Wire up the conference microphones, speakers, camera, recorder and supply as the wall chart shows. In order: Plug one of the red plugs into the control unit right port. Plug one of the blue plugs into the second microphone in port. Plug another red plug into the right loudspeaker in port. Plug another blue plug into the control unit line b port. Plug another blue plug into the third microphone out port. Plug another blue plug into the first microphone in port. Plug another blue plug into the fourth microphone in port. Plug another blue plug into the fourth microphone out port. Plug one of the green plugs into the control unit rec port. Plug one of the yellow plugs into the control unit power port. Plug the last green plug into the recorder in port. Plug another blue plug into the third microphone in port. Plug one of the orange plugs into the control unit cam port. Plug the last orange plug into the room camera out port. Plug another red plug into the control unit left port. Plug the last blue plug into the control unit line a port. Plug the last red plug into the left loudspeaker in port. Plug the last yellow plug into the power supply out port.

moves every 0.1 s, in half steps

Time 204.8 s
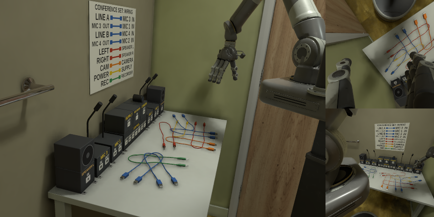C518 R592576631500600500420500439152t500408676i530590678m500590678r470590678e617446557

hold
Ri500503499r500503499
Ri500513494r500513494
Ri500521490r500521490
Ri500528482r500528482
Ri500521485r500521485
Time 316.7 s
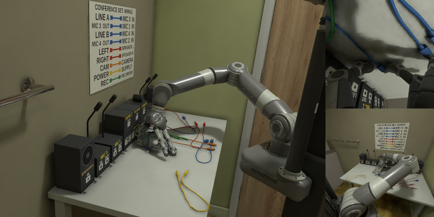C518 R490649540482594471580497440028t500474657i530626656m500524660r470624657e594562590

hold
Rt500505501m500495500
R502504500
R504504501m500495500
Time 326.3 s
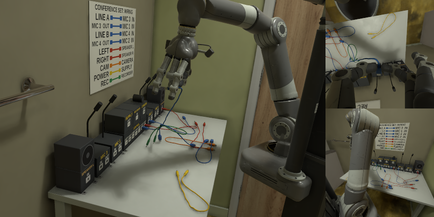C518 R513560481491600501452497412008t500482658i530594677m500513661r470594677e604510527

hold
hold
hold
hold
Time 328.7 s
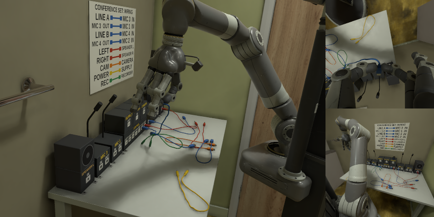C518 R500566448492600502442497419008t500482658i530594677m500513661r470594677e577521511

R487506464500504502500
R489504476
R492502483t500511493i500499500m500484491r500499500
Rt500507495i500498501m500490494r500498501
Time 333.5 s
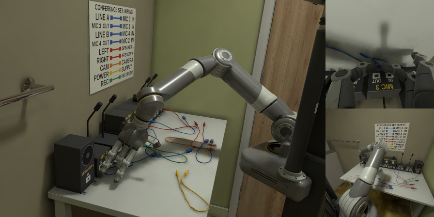C518 R467639486467594504467492406008t500482658i530594677m500513661r470595677e562544544

R481512517509504497500
R486508510506502499500i500500499
R491506505r500500499
R498502502502502500500
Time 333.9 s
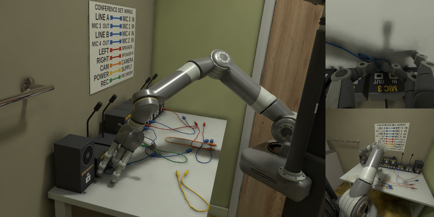C518 R464641488468594508466496406008t500482658i530594676m500513661r470594677e559546542

Rt500506497
hold
R500500500
hold
hold
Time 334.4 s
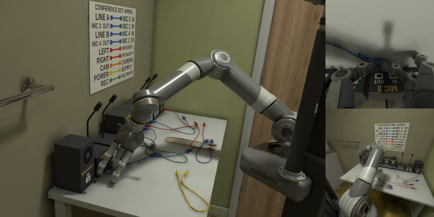C518 R464641487468594509466497406008t500482658i530594676m500513661r470594676e559546541

hold
R500500500502500502500
R500498500503498507500
R498498500504498511500
R498498502504500515500
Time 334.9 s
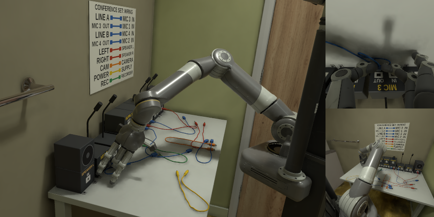C518 R464641487464593510466497406008t500482658i530594676m500513661r470594676e560544541

R498498502506498517500
R500498502506498517500m500489493
R500498500506500517500
R500498500504500513500
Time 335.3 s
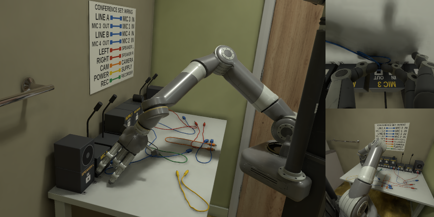C518 R463641488452587514467497406008t500482658i530594676m500513661r470594676e563540540

R500498500501498506500t500507496m500488492
Rt500506496m500489493
R500500502500500502500
hold
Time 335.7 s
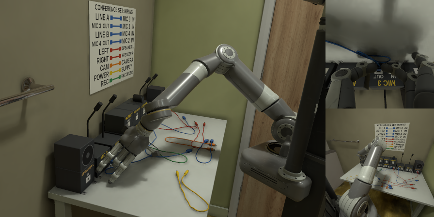C518 R463640488449585514468496405008t500482658i530594676m500513661r470594676e563540540

hold
hold
R498500500
R498500502502502500500
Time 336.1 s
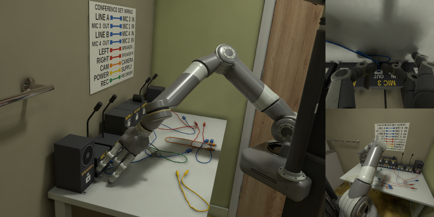C518 R463641488449585514468496405008t500482658i530594676m500513661r470594676e563540540

R496500501
R494500501
R493500503
R493498503
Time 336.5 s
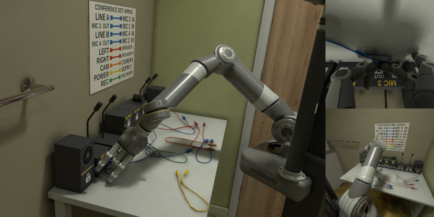C518 R461641488449585515467497406008t500482658i530594676m500513661r470594676e563540539

R496498501
R495500503500500500500t500508496m500488493
Rt500509495m500486491
Rt500511494m500484490
Rt500512493m500482488
Rt500513492m500480487
Rt500516490i500501500m500476483r500501500
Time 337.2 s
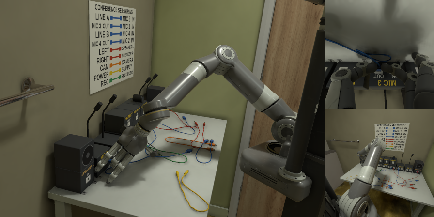C518 R461641489449585515468497405008t500482658i530594676m500513661r470594676e563540539

R496500501498500500500t500520487m500470478
R496502501498496500500m500469477
R491504503498490502500t500521487i500499500
R485504506498484502500r500499500
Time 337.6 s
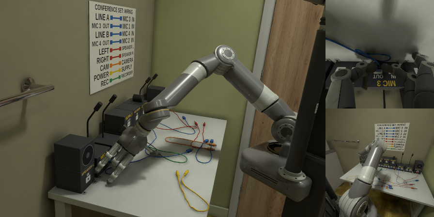C518 R461641489448585511473496404008t500482659i530595676m500513661r470595676e563541541

R480502509498484500500t500521486
R476500509500486500500m500469477e495518521
R471498508
R466498509
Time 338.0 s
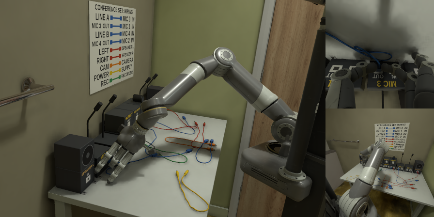C518 R458642490448585507480496402009t500482658i530594676m500513661r470594676e563543544

R462496509
R462496509
hold
hold
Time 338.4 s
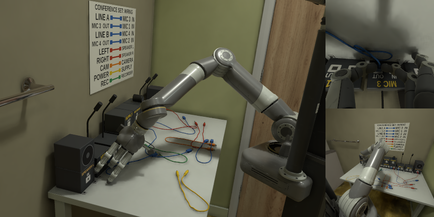C518 R458642490447585506482495402009t500481658i530594676m500513661r470594676e562544545

R465494507
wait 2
Rt500511494m500482490
R467494507500502500500t500499500m500499500
R473496506t500498500m500501500
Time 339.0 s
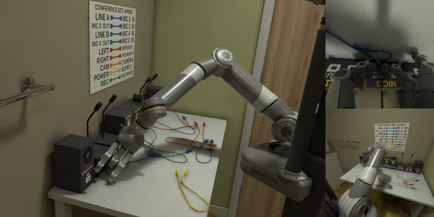C518 R457642490447585505484495401010t500480658i530594676m500514661r470593676e562544545

R479496505t500497500m500503500
R489498504t500497500m500503500
R498500502500508498500t500495500i500509496m500506500r500507497
R504496501t500497500i500519490m500506499r500516492
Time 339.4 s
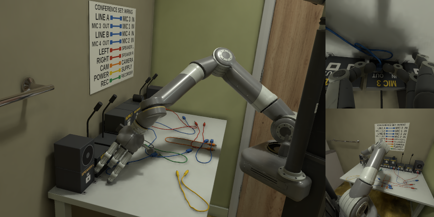C518 R457641490447585505485496401019t500477658i530598674m500519661r470595676e563544546

R508492499t500499500i500518490r500528484
R509486495t500501500i500516490m500501499r500526484
R511478496i500513490m500499500r500518487
R516470498500506500500i500511492r500507494
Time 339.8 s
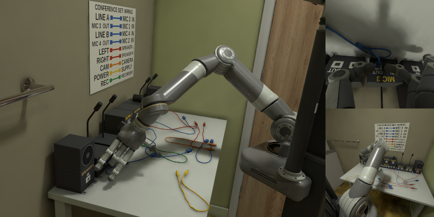C518 R459638490448585506482496402022t500477658i530618662m500521660r470623658e564541545

R524464502500510500500i500508494
R532464501500518498500
R540468504501528496500i500501499e519470481
R547476509499540496500e518472474
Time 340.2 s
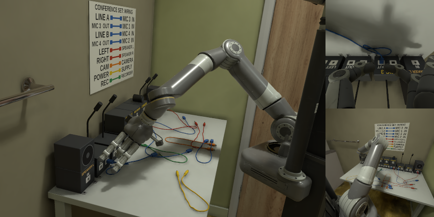C518 R467630490451586515465496406021t500477658i530624658m500521660r470625657e569534542

R553484514499550496500e515472468
R558492517499556494500i500502498e509478465
R558496519499560494500e505482466
R556498520499560494500i500503497
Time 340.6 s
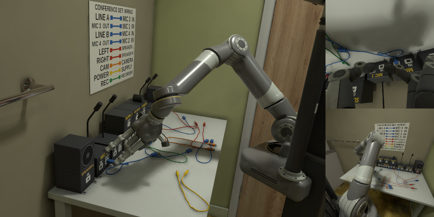C518 R480628495464588532429496430021t500477658i530622659m500521660r470625657e572529535

R554498520497560493500
R549498524497562495500
R545498527497562495500
R537498526495562495500e491508495
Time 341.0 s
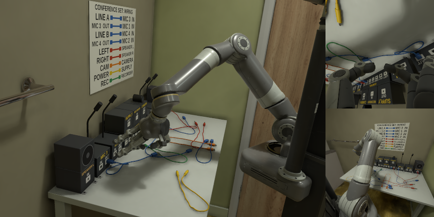C518 R491628500484590541405497470021t500477658i530622659m500521660r470625657e572527530

R530498529494562497500e488512502
R524498532496562497500e487510504
R520498531496560497500i500504496e489510504
R515498533494560499500e490512511
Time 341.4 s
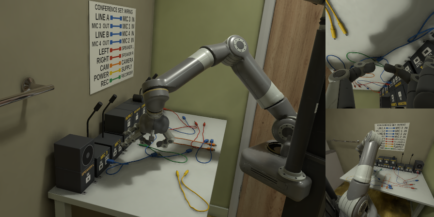C518 R497627507505591540402497518021t500477658i530622659m500521660r470625657e570530531

R513496536494560499500
R509496538494560499500
R503500537496560501500
R494502538496556501500
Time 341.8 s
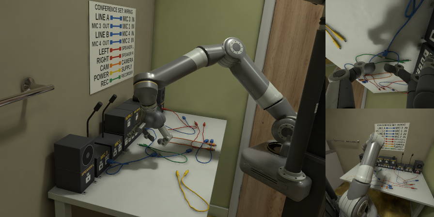C518 R499627515521593530420498561021t500477658i530622659m500521660r470625657e569532535

R488504537496550501500e488522525
R485510532498542502500
R484514526498532502500
R485514516500520502500
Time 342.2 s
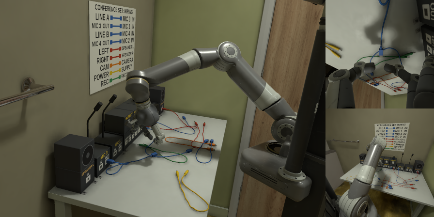C518 R496629521528594521442499581021t500477658i530622659m500521660r470625657e566537539

R490514513500512502500
R495510505
R498506502
hold
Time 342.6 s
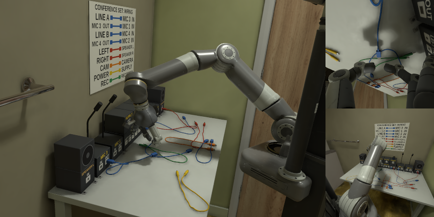C518 R494631522528594519445499583021t500477658i530622659m500521660r470625657e565539540

hold
hold
R502502498
R502510498500498500500
R500522498500496500500
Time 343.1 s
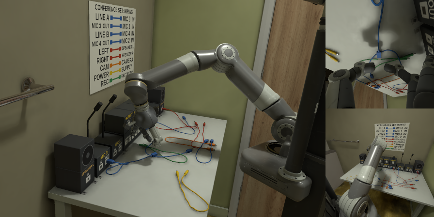C518 R495633522528594520444499583021t500477658i530622659m500521660r470625657e564539540

R501534496502494500500
R501542496502492500500
R501546496500492500500
R502542498e490520513
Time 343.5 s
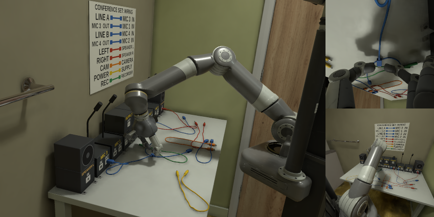C518 R495643521527594522440499580021t500477658i530622659m500521660r470625657e562542541

R502534500
R500524500
R498516500
R500510500
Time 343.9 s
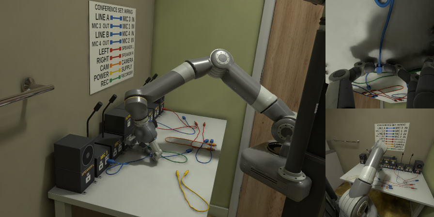C518 R495648521527594522440498580021t500477658i530622659m500521660r470625657e560545542

Ri500502498
Ri500502498
Ri500503498
Ri500503497
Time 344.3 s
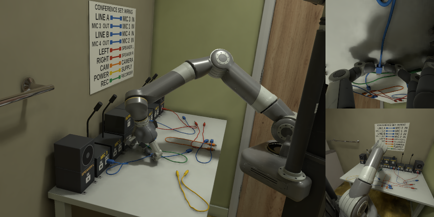C518 R495648521526594522440498580021t500477658i530623658m500521660r470625657e560545542

Ri500503497
Rt500504500m500496500
Rt500505500i500501500m500495500
R500500502m500495500
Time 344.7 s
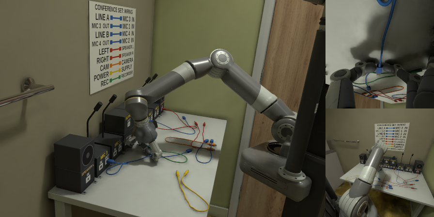C518 R495648521527594522440498580014t500480658i530625657m500517660r470625657e560545542

Rt500504500m500495500
Rt500500499m500498499
R500500500t500502498i500498502m500495497r500497502
Rt500503497i500493506m500493495r500492507
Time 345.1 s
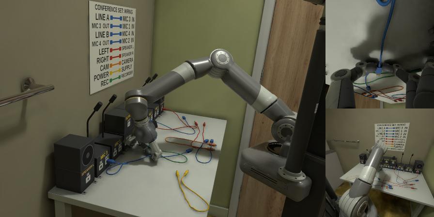C518 R495648521526594522440498580012t500481658i530624658m500516660r470623659e560545542

Ri500490508r500492507
R500500502t500504498m500493497r500492506
Rt500505498m500492497r500492506
Ri500492506m500491497r500492506
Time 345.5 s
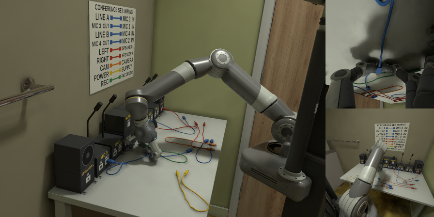C518 R494648522526594522440497580011t500481657i530620661m500515659r470613666e560545542

Rt500506497m500491496r500492505
Ri500492506r500492505
Rt500507497m500490495r500496502
Rr500495503
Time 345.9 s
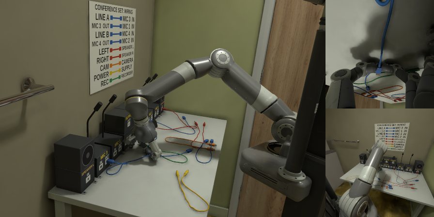C518 R494648522526594523440497580010t500481657i530619662m500515660r470606671e560545542

R502502498i500492506r500495503
R502498498
R502494498
R502488498498498500500i500492506
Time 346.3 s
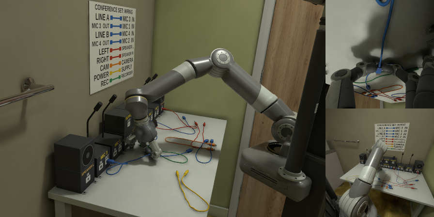C518 R494646521526594523440497580010t500481658i530615665m500515660r470601674e561544542

R502480498502490502500i500492506
R502474500507482505500t500505497i500492505m500491496r500499500
R500468498511474510500t500503499i500492505m500495498
R501468496512468512500i500495503
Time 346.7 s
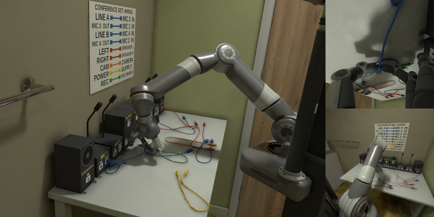C518 R494640521516594531428489568011t500481658i530605671m500515660r470600674e564539540

R502476498511474510500i500496502r500499500
R502486500507486505500m500495498r500498500e512486498
Rr500499500
Ri500498501
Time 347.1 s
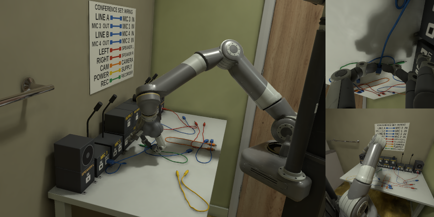C518 R494638521509592537422484561011t500481658i530602673m500515660r470598674e568535539

R500500500500500500500i500498501r500501500
Rr500501500
Rt500504498m500494497r500501499
R502498498500498500500t500506497i500498501m500491495r500499500
R507498497500492500500i500497501m500490495r500498501
R517496492500482500500i500496501r500497502
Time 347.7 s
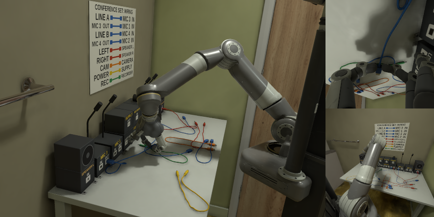C518 R495638521508592537420484558010t500481658i530599674m500515660r470599674e568534539

R528494486498472500500t500506497i500496501r500497502
R542492476498458498500t500507497m500489495
R551490471498446498500t500508496i500499501m500487494r500498501
R552490465498436498500t500509495i500499501m500485492e559460509
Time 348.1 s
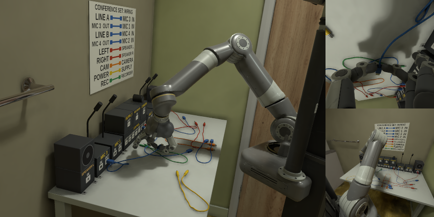C518 R503636516497593537406485531010t500482658i530596675m500515660r470596676e578526539

R546490462499430496500t500511494m500483490e557464511
R530490462501426496500t500512493m500482489e551472510
R512492461500426498500t500513493m500480488e540482514
R491494464498426500500r500499500e527494522
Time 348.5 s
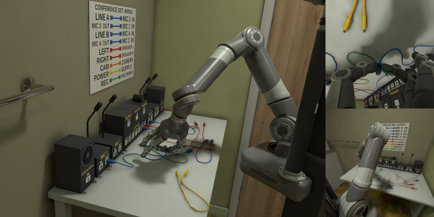C518 R509634507479593531404487475009t500482658i530595676m500515660r470595676e589520541

R472496470498426500500e512506530
R457500477498430500500e498518538
R446504484498434500500e485530546
R432506494498436500500
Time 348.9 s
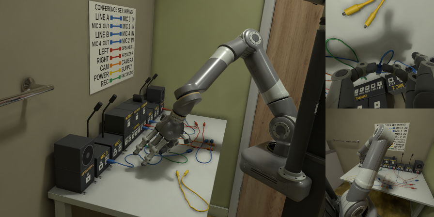C518 R500634501467593515432487428009t500482658i530595676m500515660r470594676e589524549

R421508502498440498500
R416512510498446498500
R413514513500454498500
R423516515507466497500
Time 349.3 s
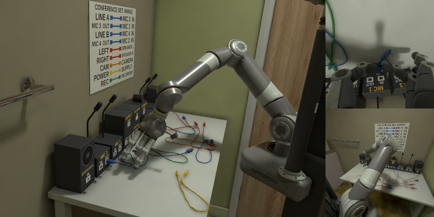C518 R482637503466594500467488407009t500482658i530595676m500515660r470594676e579536558

R435518513511476496500e450542495
R452516509512486498500
R467514507510494499500
R481508503508498499500
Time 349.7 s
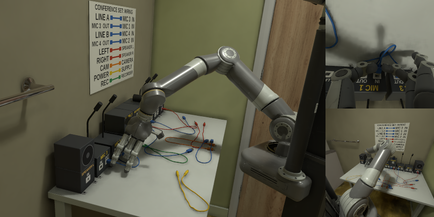C518 R470640505469595503479496402009t500482658i530595676m500515660r470594676e570543555

R491506505t500511494i500499500m500481489
Rt500508496i500498501m500487493r500498501
R500500502t500505497m500490495
R500500500r500499500
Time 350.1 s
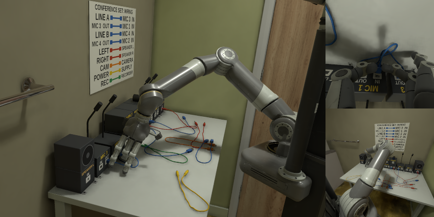C518 R469641505469595504479498402010t500482658i530593677m500515660r470593677e568543554

Ri500501500
Rt500506497r500501500
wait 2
R498498500
R496498501502502498500
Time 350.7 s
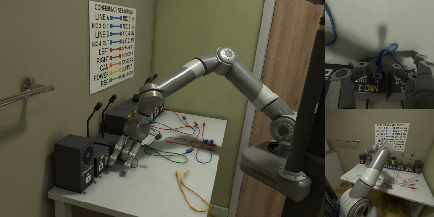C518 R469641505469595505479498402010t500482658i530594677m500515660r470594677e568543554

R493500503503502496500
R490500502501500494500
R490498502
R491498503
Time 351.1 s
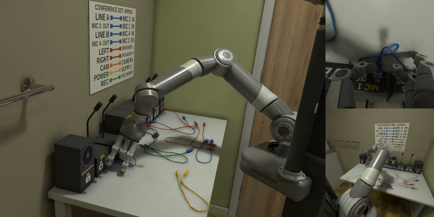C518 R467641506472596506478499402010t500482658i530594677m500515660r470594677e566545552

R493498503
R493500503
hold
R498500502m500489494r500501499
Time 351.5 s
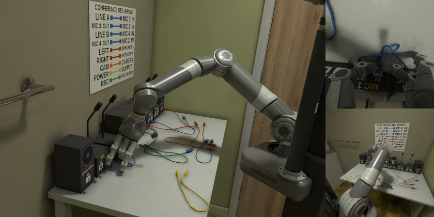C518 R466641506472596506478499402010t500482658i530594677m500515660r470594677e565545552

Rt500508496m500487493
Rt500509495m500485491
Rt500510494m500483490
Rt500512494m500481489
R496500501t500515492i500501499m500476485
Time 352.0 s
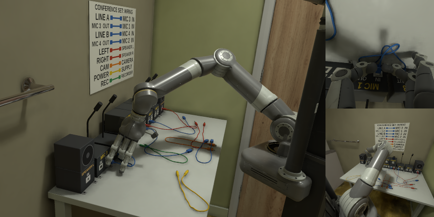C518 R466641506472596506478499402010t500482658i530594677m500515660r470595676e565545552

Rt500519488m500471479
R491500503m500470478
R487500504500498500500i500499500m500471480r500499500
R483500504500496500500m500470479
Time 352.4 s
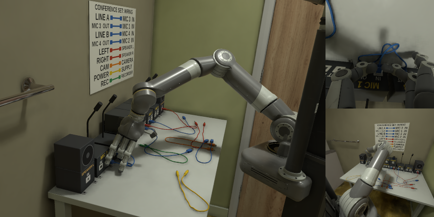C518 R465641507472596506479499402009t500482658i530594676m500514660r470594676e565546552

R483500506500496500500t500520488m500469478
R483500506
Ri500501500
Rt500520487
hold
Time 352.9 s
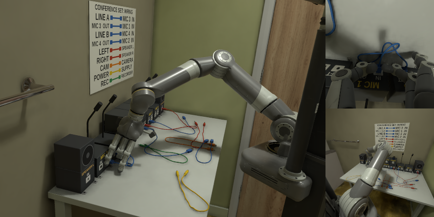C518 R464641507472596505480499402009t500482658i530595676m500514660r470594676e564547552

hold
hold
hold
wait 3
R494498501t500515491m500475485
